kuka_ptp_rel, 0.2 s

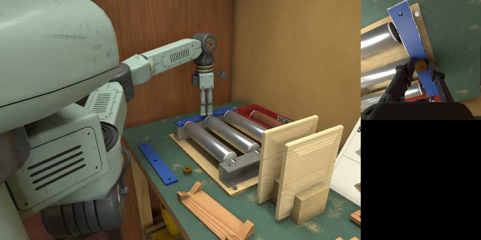R joints -52 104 88 61 79 98 31, 824 228 93, 0 0 -100, 65 76 0, 36. Torso joints 611. Base. Camera 104 -343 477, 65 64 -42, 68 -73 -6

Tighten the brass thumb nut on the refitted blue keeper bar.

PTP_REL {A1 0.01, A2 0.72, A3 1.27, A4 0.01, A5 -1.18, A6 -0.71, A7 -25.24}
